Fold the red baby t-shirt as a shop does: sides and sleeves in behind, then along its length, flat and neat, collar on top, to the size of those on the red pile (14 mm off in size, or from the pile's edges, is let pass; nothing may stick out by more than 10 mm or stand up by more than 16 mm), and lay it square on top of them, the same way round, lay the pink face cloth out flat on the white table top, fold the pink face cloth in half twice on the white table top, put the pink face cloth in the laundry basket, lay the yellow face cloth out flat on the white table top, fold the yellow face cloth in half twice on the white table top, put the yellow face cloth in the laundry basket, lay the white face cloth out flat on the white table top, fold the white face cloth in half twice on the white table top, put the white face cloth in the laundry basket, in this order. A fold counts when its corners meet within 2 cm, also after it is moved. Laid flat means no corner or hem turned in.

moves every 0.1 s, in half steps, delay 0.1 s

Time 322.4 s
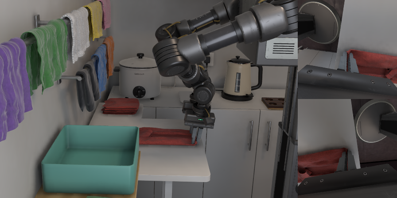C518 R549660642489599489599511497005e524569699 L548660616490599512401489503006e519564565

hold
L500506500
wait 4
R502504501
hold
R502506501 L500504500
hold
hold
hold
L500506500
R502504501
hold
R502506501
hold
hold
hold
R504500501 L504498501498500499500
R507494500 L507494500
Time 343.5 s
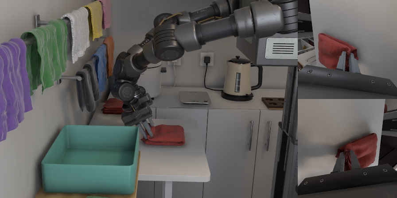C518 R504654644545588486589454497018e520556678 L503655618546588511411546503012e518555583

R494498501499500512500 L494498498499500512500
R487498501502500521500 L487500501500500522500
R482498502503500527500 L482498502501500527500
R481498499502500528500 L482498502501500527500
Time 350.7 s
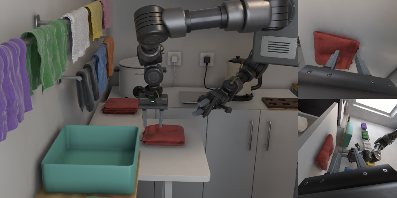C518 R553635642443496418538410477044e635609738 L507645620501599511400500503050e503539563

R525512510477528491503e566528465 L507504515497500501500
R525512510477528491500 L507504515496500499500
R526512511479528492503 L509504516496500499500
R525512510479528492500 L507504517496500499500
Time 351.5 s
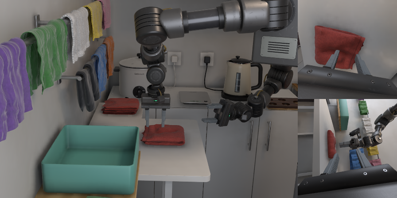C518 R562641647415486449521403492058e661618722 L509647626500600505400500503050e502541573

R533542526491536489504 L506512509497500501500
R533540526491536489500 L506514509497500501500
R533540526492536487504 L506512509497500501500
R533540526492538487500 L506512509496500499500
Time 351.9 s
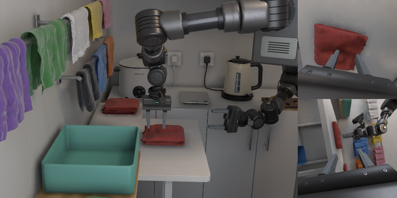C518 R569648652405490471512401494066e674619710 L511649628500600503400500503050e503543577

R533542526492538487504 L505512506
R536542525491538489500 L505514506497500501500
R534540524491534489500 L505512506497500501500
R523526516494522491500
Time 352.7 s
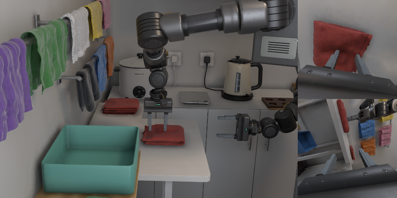C518 R578659659400500503500400500070e686618689 L512653630500600500400500503050e504546582

hold
hold
L499514502e502504508
L496528502
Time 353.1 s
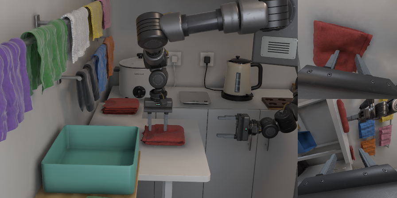C518 R578659659400500503500400500070e685618690 L512653630500600500400500503050e504546582

L499524502
hold
L500500500
R501500498
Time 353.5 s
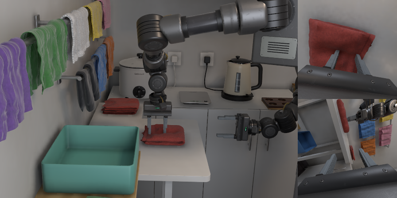C518 R578659659400500503500400500070e685619690 L511656630500600500400500503050e504548583

L500500500
L500502500
L500506500
L500508500
L500510500
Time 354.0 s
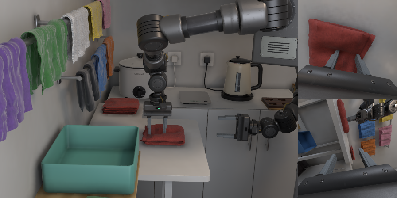C518 R578659658400500503500400500070e685619690 L511657630500600500400500503050e504548583

L500508500
L500508500
L500510500
L500510500
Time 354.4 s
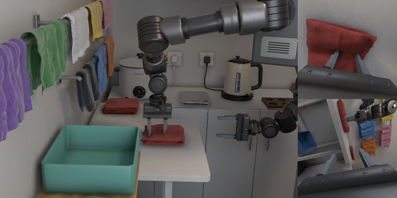C518 R578659658400500503500400500070e685619690 L511658630500600500400500503050e504549584

L500510500
L500500500
L500498500
hold
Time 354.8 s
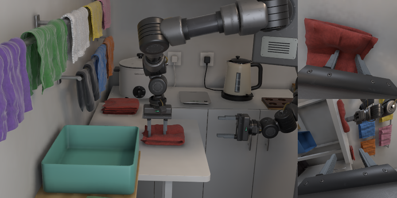C518 R578659658400500503500400500070e685619690 L511659630500600500400500503050e505550584

hold
hold
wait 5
L501502503
L509502518
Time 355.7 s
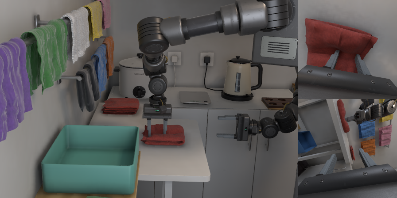C518 R578659658400500503500400500070e685619690 L511659630500600500400500503050e505550584

L519502535
L527502548
L527500548
L527500548
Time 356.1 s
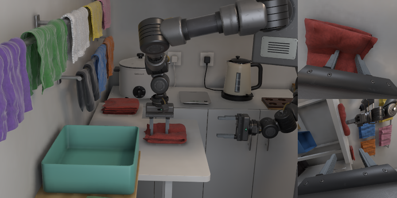C518 R578659658400500503500400500070e685619690 L514659635500600500400500503050e506551589

L527502548
L527502548
L527502548
L529502549
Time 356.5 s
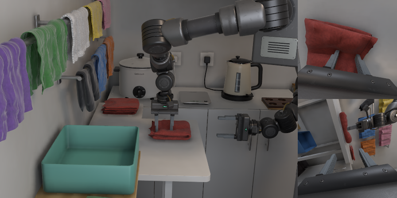C518 R578659658400500503500400500070e685619690 L520659645500600500400500503050e508553597

L530502548
L533500540
L538500529
L543502522
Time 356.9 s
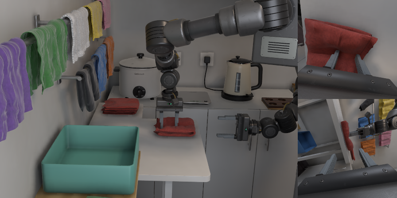C518 R578659658400500503500400500070e685619690 L526659654500600500400500503050e511555605

L544502521
L546502522
L544502521
L537502513
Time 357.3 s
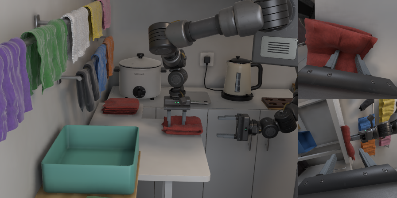C518 R578659658400500503500400500070e685619690 L534659658500600500400500503050e514557611

L533500506
L530502499
L528502498
L528502498
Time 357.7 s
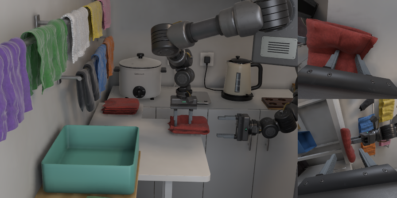C518 R578659658400500503500400500070e685619690 L541659660500600500400500503050e516558614

L528502498
L520502499
hold
hold
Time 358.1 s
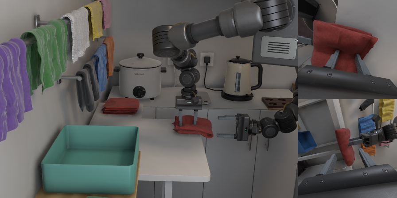C518 R578659658400500503500400500070e685619690 L546659659500600500400500503050e517560615

hold
R494502501500500500511
R492502502500500500522
R489504502
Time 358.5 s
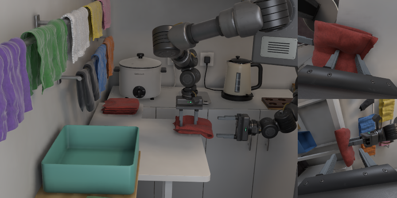C518 R577659659400500503500400500071e685619690 L546659660500600500400500503050e517560615

R487504501
R477502501
R467502502
R460500501
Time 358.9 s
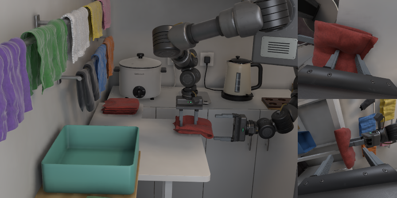C518 R574660659400500503500400500092e683619689 L546659660500600500400500503050e517560615

R457500502
R457500502
R459500503
R460500501
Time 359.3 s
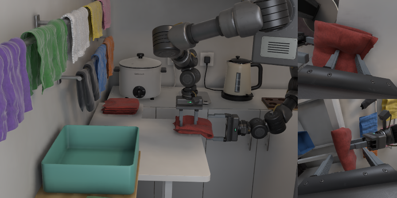C518 R565660659400500503500400500092e677621688 L546659660500600500400500503050e517560615

R463500501
R476500500
R490500500
hold
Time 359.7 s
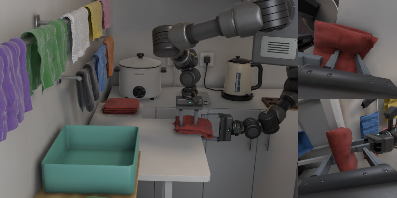C518 R559660659400500503500400500092e672622687 L546659660500600500400500503050e517560615

hold
hold
R500500500500500500496
hold
hold
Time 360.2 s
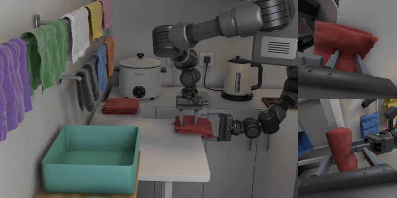C518 R559660659400500503500400500092e672622687 L546659660500600500400500503050e517560615

R500500500500500500496
hold
R500500500500500500496
hold
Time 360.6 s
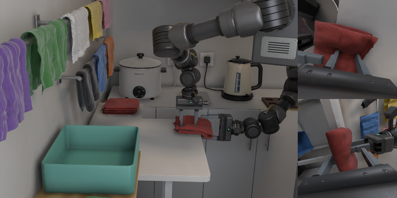C518 R559660659400500503500400500084e672622687 L546659660500600500400500503050e517560615

R500500500500500500496
hold
hold
R500500500500500500496
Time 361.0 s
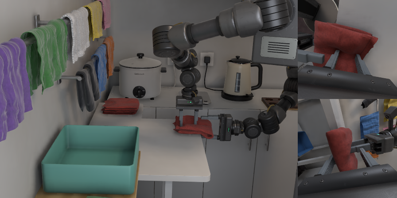C518 R559660659400500503500400500076e672622687 L546659660500600500400500503050e517560615

hold
R500500500500500500496
hold
R500500500500500500496
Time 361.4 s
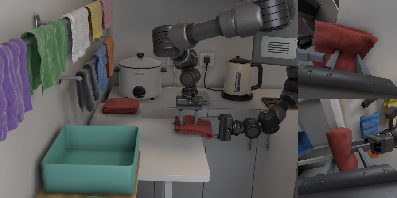C518 R559660659400500503500400500068e672622687 L546659660500600500400500503050e517560615

hold
R500500500500500500496
hold
R500500500500500500496
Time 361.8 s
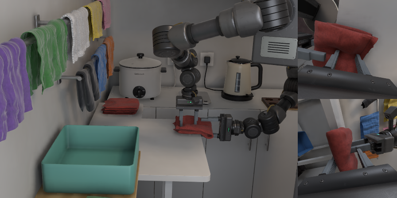C518 R559660659400500503500400500060e672622687 L546659660500600500400500503050e517560615

hold
R500498500500500500496
hold
R500500500500500500496
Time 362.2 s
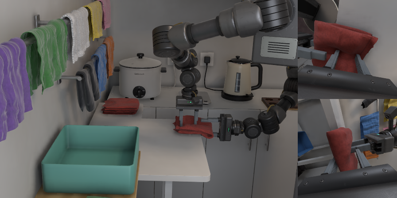C518 R559660659400500503500400500052e672622687 L546659660500600500400500503050e517560615

hold
R500500500500500500496
hold
R500500500500500500496
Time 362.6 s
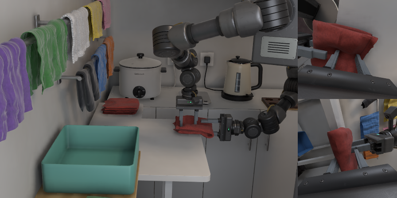C518 R559660659400500503500400500044e672622687 L546659660500600500400500503050e517560615

hold
hold
hold
R500500500500500500496
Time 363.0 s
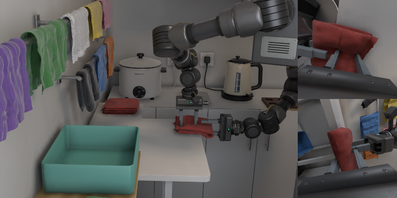C518 R559660659400500503500400500040e672622687 L546659660500600500400500503050e517560615

hold
R500500500500500500496
hold
R500500500500500500496
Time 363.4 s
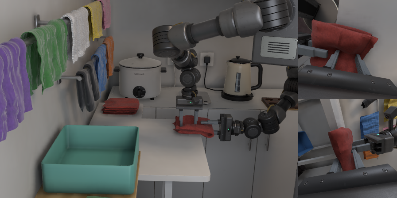C518 R559660659400500503500400500032e672622687 L546659660500600500400500503050e517560615

hold
R500500500500500500496
hold
R500500500500500500496
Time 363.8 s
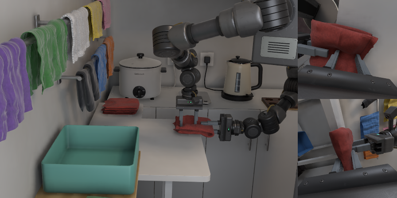C518 R559660659400500503500400500024e672622687 L546659660500600500400500503050e517560615

hold
R500498500500500500496
hold
R500500500500500500496
